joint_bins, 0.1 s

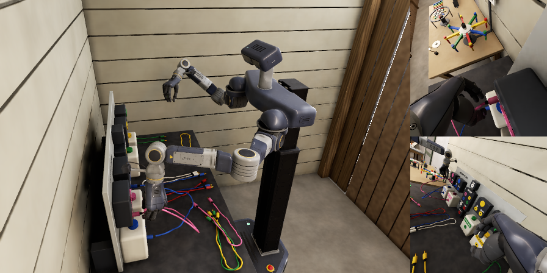R joints 86 73 -45 80 111 -98 -37, 409 -428 333, 12 33 -94, 76 58 30, 24, tips 15 27 124, 24 66 125, 6 67 126, -10 40 66, -21 39 59. L joints 43 98 -90 59 80 -90 120, 625 356 240, 28 -36 -89, 13 -90 41, 20, tips 15 -29 124, 24 -64 125, 6 -64 125, -10 -40 66, -21 -39 59. Torso joints 604. Base. Camera 619 1153 1014, -22 -83 -51, -97 25 2

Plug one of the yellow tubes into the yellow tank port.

128 128 128 128 128 128 128 64 128 128 128 128 128 128 128 128 128 128 128 128 128 128 128 135 129 131 137 128 128 130 53 128 128 128 128 128 128 128 128 128 128 128 128 128 128 128 128 128 128 128
